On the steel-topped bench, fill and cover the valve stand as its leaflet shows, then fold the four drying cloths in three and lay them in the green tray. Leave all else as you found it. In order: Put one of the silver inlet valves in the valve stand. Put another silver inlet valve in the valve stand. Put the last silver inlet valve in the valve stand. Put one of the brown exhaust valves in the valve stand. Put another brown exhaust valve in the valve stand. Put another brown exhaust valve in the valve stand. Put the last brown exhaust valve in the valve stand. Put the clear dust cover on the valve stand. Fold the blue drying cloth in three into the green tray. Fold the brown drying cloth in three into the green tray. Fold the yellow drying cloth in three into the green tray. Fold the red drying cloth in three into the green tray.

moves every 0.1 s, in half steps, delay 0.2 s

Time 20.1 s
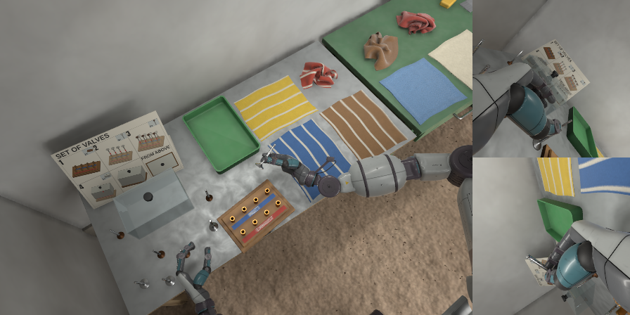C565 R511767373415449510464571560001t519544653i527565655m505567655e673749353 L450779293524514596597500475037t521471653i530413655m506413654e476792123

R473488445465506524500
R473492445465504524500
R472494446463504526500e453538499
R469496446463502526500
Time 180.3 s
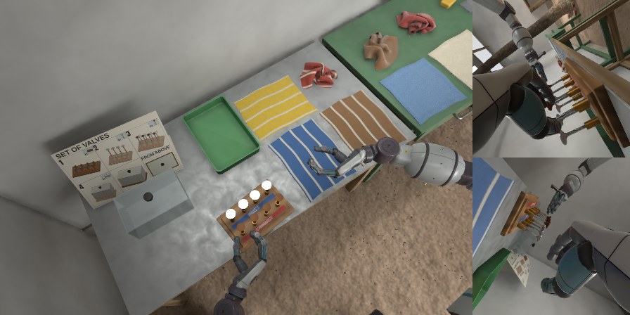C565 R558771378410500544456500410041t521527653i530588655m506589654e721767333 L491789302474504596404501474037t521471653i530413655m505413654e463767131

L507472476
L504484487
hold
L499500501
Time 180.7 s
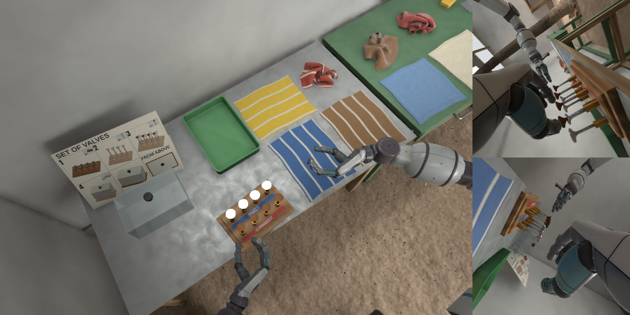C565 R558771378410500544456500410041t521527653i530588655m506589654e721767333 L492783296474504596404501474037t521471653i530413655m505413654e464763126

hold
hold
L493488499499496496500m500499500
L483474494497490489500
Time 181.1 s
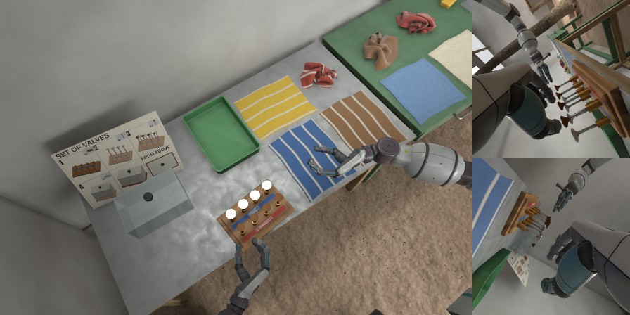C565 R558771378410500544456500410041t521527653i530588655m506589654e721767333 L492783296474503596403501474037t521471653i530413655m505413654e464763126

L469454492494484483500i500499500
L460442492491478477500
L453438496490474473500t500501500m500499500
L453446504490474470500
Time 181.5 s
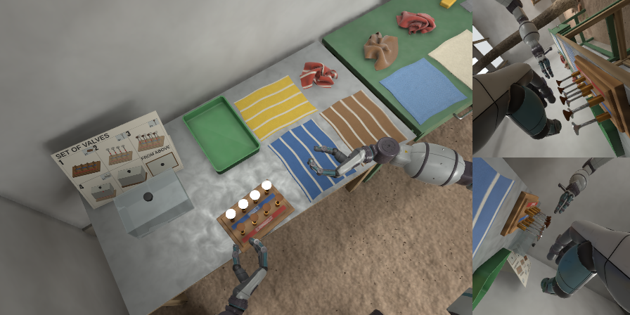C565 R558771378410500544456500410041t521527653i530588655m506589654e721767333 L488777295467509594406508466038t521471653i530413655m505413654e464758124

L452456514490474470500t500502500i500499500m500498500
L452466523490474470500t500501500m501500500
L452474526489474472500t500502500i500498500m500499500
L452476528489474472500t500501500i500499500e487514535
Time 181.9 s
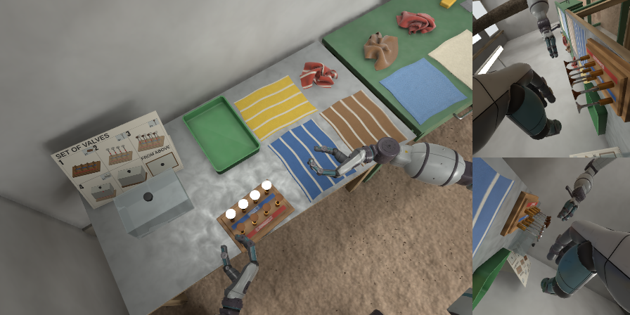C565 R558771378410500544456500410041t521527653i530588655m506589654e721767333 L478768296454524585417523449040t521472653i530412655m505411654e463754125

L452476528490474473500t500502500i500499500m500498500e487518541
L452478528490474470500t501500500m500499500e486514542
L449474528491472472500t500502500i500499500m500498500e485506544
L452474528491472472500t500501500m501500500e485506547
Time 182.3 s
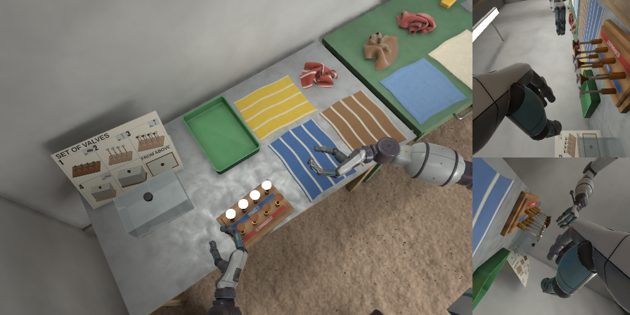C565 R558771378410500544456500410041t521527653i530588655m506589654e721766333 L467764301446540574434533433043t521474653i530410655m506410654e460756133

L452476528490474473500t500502500i500498500m500499500e486506557
L451476530489474472500t500501500i500499500
L449476528489474472500t500502500i500499500m500498500
L451476530490474470500t500501500m500499500
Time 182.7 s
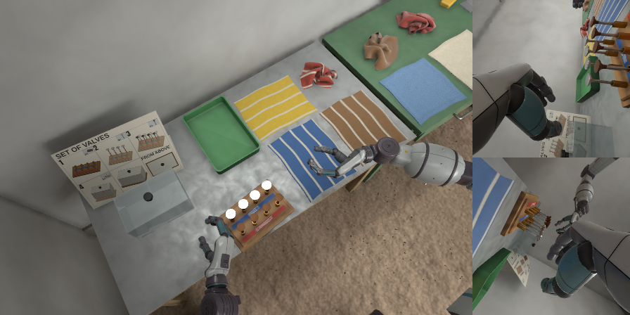C565 R558771378410500544456500410041t521527653i530588655m506589654e721766333 L457759306443556560455539420046t521475653i530409655m506409655e457756143

L449478531491472472500t500502500i500499500m500498500
L448480533490472473500t500501500m499500500
L445484533489474472500t500501500i500498500m500499500
L444490534489474472500i500499500
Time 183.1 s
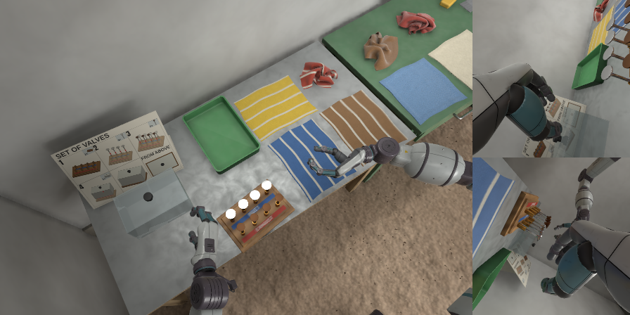C565 R558771378410500544456500410041t521527653i530588655m506589654e721766333 L447756311447571545479541411048t521476653i530408655m506407655e455757157

L442498538489474472500t500501500i500499500m500499500e495490574
L442502541490472473500
L439504541490472473500t500501500i500499500m500499500
L439508541490474473500
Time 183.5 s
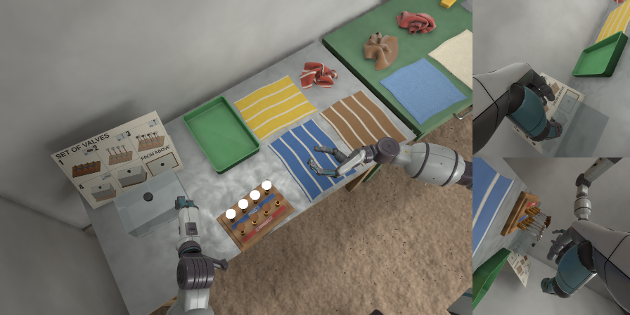C565 R558771378410500544456500410041t521527653i530588655m506589654e721766333 L436755318456585530503535406050t521477653i530407655m506407655e454755172

L439508541490474473500t500501500m500499500
L439508541490474473500
L439508541490474473500t500502500i500499500m500499500e510480583
L436508541490472473500t500501500e513472586
